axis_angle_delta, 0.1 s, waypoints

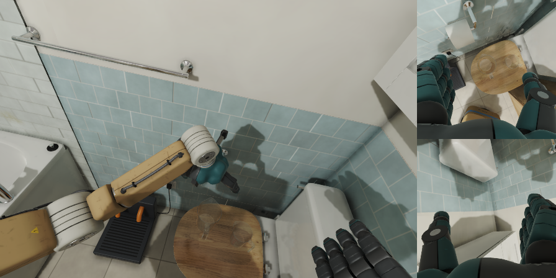R 750 -170 711, 81 21 -55, -15 98 17, 156, tips 0 -96 181, 43 93 184, 14 93 184, -14 93 184, -43 93 184. L 768 260 473, 40 9 -91, 38 -92 8, 155, tips 0 92 180, 43 -89 184, 14 -89 184, -14 -89 184, -43 -89 184. Camera 444 -1 1067, 50 49 -71, 79 -59 15

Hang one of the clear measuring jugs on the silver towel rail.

right position: 0.1 0.0 -0.1; rotation: -0.22 0.94 -0.25 0.1; index: 0.0 0.0 0.0; middle: 0.0 0.0 0.0; ring: 0.0 0.0 0.0; little: 0.0 0.0 0.0
left position: 0.0 0.0 -0.7; rotation: 0.28 0.76 -0.58 0.7; gripper: 15.6; thumb: 0.0 0.0 0.0; index: 0.0 -0.1 0.0; middle: 0.0 -0.1 0.0; ring: 0.0 -0.1 0.0; little: 0.0 -0.1 0.0
